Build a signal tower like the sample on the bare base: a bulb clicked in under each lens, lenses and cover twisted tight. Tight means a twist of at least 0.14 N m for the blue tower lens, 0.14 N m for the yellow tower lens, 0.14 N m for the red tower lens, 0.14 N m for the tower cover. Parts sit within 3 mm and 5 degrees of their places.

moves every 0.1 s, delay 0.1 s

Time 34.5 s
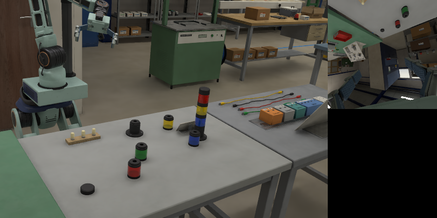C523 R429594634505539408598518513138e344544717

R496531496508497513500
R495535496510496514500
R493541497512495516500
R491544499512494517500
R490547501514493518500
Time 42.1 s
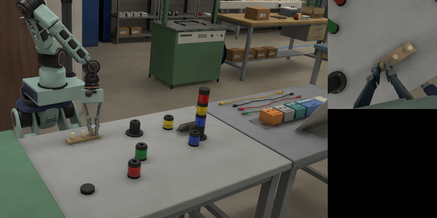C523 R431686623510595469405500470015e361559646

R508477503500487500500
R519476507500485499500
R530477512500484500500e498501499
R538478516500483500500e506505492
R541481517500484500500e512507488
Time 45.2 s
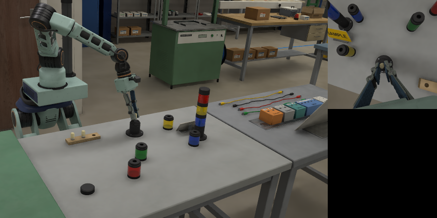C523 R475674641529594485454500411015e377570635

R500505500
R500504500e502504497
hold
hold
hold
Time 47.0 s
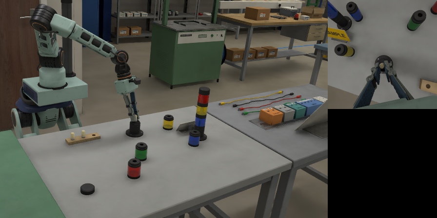C523 R475676641529595485454500411024e378571634

hold
hold
hold
R500496500500499500500
R499488500500497500500
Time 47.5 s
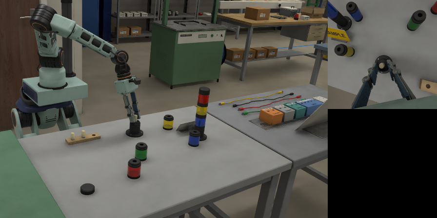C523 R475674641529595485455500411033e378571634

R502481500500494499500
R510477498499491498500
R521478495499490498500
R534483492499489499500e516518488
R544490490500489499539
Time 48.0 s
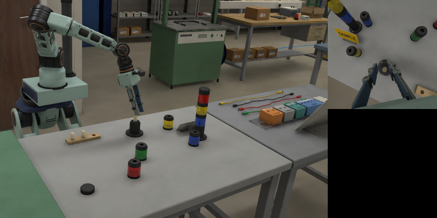C523 R484664639533594489470500405033e378574632

R548495489500489498500
R549496489499489498500
R549498488499489498500e536527495
R550500488499489497500e537529497
R549502488499489497500e537529500
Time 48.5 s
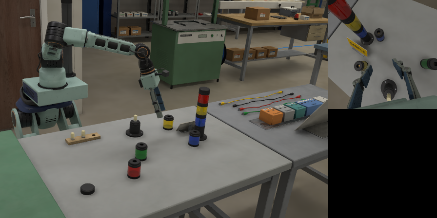C523 R513663632537593498493501400072e397588628

R549503488499490497500e540529505
R550505488499490497500e542531510
R549507488498489497500e544531516
R546509489498489497500e543531521
R540511490499490497500
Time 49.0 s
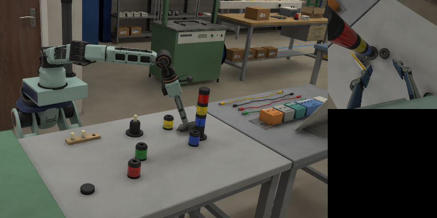C523 R536665627539592506512501401072e421606634

R529514492499492497500
R518513495499494497500
R509507497499497498500
R503503498499499499500
hold
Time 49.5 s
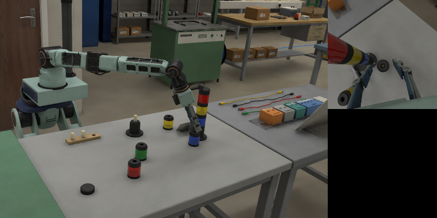C523 R545671625541591510523500403072e432614642

hold
hold
R501506501500500500496
R501513502
R501519503
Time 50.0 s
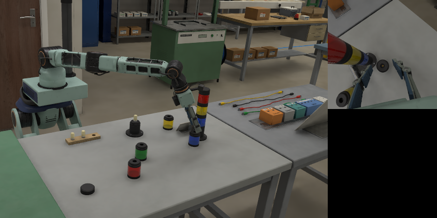C523 R545675625541591510522500403068e431615641

R501520502
R501520501
R500519500
R500513500
R500509500
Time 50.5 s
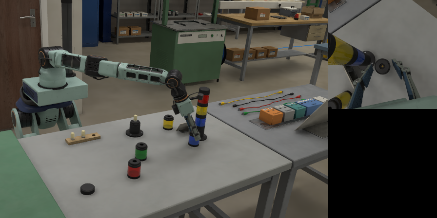C523 R545684625541591510522500403068e431619640

hold
hold
hold
R500500500500500500471
hold
hold
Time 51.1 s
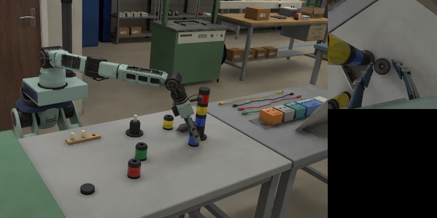C523 R545685625541591510523500403060e431620640

hold
hold
hold
hold
hold
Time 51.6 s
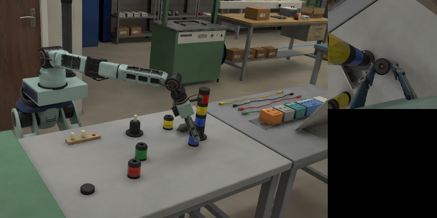C523 R545685625541591510522500403048e431620640

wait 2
R498491500
R495482501
R483474503500499500500e480483483
R471472506500498500500
R461471507
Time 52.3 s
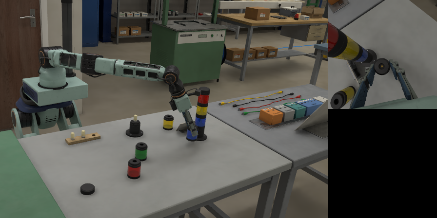C523 R536674627541591509523499403048e422612633

R455473510501498500500
R452476511e452474478
R452478510501498501500e454478483
R451480510e455479487
R450481511501498501500e453480490
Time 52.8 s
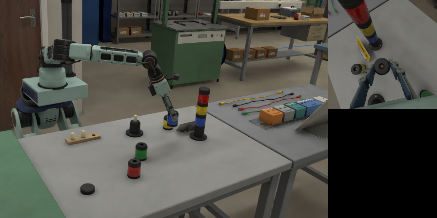C523 R510662633542590510525499403048e396597622

R450484511501498501500e453482493
R449486511501498501500e454483496
R448489511501498501500e452486498
R450494510501498501500e453490499
R455505509e459497499
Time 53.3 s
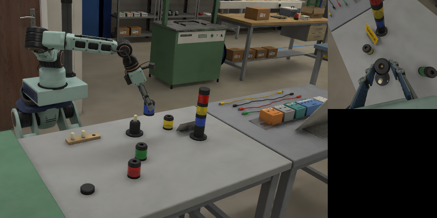C523 R483657639541590511528499404048e369589621

R464515507501498501500
R480522505
R493524501
R500517500
R500508500500499500500
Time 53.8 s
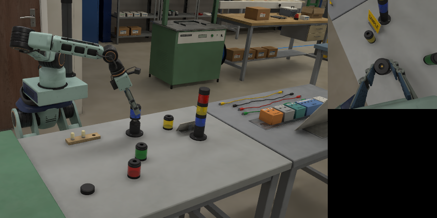C523 R476667640540591513530500404048e361591620

R500501500
hold
R500500500
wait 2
R499502500
R499505501
R499506501
